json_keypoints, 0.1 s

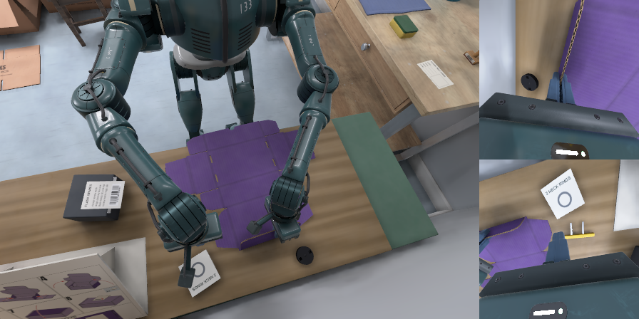R 649 -176 891, 14 1 -99, 0 -100 -1, 0. L 676 36 816, 32 2 -95, -94 -5 -32, 2. Base. Camera 684 -130 1463, -35 17 -92, 25 97 8
{"right": {"points": [632.2, -177.4, 1009.8, 649.3, -166.1, 891.2, 649.4, -186.1, 890.9]}, "left": {"points": [636.9, 33.0, 929.2, 665.3, 35.1, 812.1, 686.3, 36.2, 819.4]}, "base": [0.0, 0.0, 0.000]}

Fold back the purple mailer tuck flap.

{"right": {"points": [632.2, -177.6, 1009.5, 649.3, -166.3, 890.9, 649.3, -186.3, 890.7]}, "left": {"points": [634.4, 15.7, 926.4, 670.0, 15.9, 811.4, 688.6, 15.9, 818.9]}, "base": [0.1, 0.0, 0.000]}
